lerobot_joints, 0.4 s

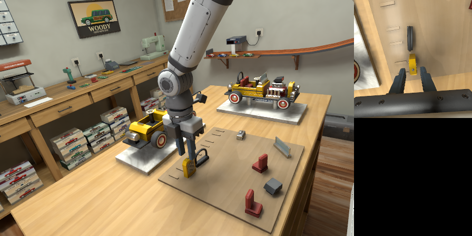R joints -3 33 112 0 36 96, 553 25 88, 0 0 -100, -100 6 0, 30. Torso joints 543. Camera 213 403 451, 62 -66 -43, -77 -62 -15
{"j1.pos": -2.8, "j2.pos": 32.5, "j3.pos": 111.9, "j4.pos": 0.4, "j5.pos": 35.5, "j6.pos": 96.1, "grip.pos": 27, "t1.pos": 542.8}

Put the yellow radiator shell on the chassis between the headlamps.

{"j1.pos": -2.6, "j2.pos": 35.4, "j3.pos": 112.0, "j4.pos": 0.4, "j5.pos": 32.6, "j6.pos": 93.6, "grip.pos": 27, "t1.pos": 542.8}
